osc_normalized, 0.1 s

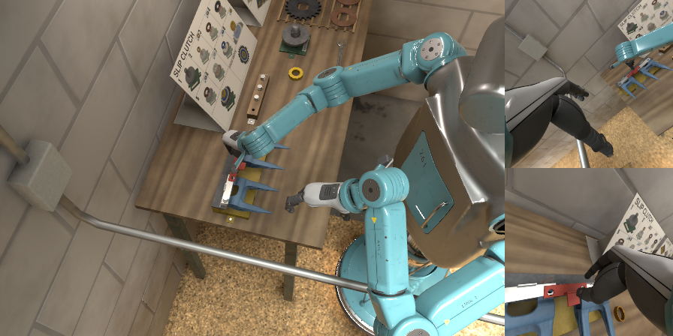R 558 -290 965, 1 0 -100, 44 -90 0, 12, tips 15 28 125, 15 66 125, 6 43 74. L 408 60 1263, 0 0 -100, -90 43 0, 96, tips 15 12 123, 21 -106 124, 4 -107 125. Base. Camera 584 468 2256, -5 -48 -88, -98 18 -5

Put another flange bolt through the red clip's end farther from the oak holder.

[-0.058, -0.144, 0.000, -0.009, 0.008, 0.023, 0.75, 0.000, 0.000, 0.000, 0.000, 0.000, 0.000, 0.000, 0.000, 0.000, 0.000, 0.000, 0.000, 0.000, 0.000, 0.000, -1.00, 0.000, 0.000, 0.000, 0.000, 0.000, 0.000, 0.000, 0.000, 0.000, 0.000, 0.000, 0.000]
